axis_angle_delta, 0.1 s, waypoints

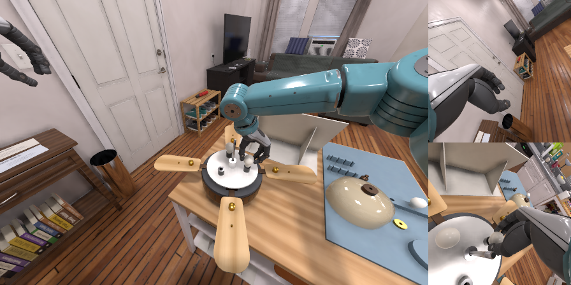R 522 -121 194, -2 17 -99, 9 -98 -17, 28, tips 16 23 125, 22 66 126, 4 67 125. L 507 388 466, 34 1 -94, -94 -5 -34, 26, tips 15 -26 124, 21 -68 125, 5 -68 125. Base. Head 0 39. Camera 173 0 545, 78 0 -63, 0 -100 0

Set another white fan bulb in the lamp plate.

right position: -0.2 0.2 0.2; rotation: -0.19 -0.14 0.97 18.4; gripper: 3.0; thumb: 0.0 -0.1 0.0; index: 0.0 0.2 0.0; middle: 0.0 0.1 0.0
left position: 0.0 0.0 0.0; rotation: 0.63 0.66 -0.42 0.4; gripper: 2.6; thumb: 0.0 0.0 0.0; index: 0.0 -0.1 0.0; middle: 0.0 0.1 0.0
base: 0.0 0.0 0.0
head: -0.8 0.9
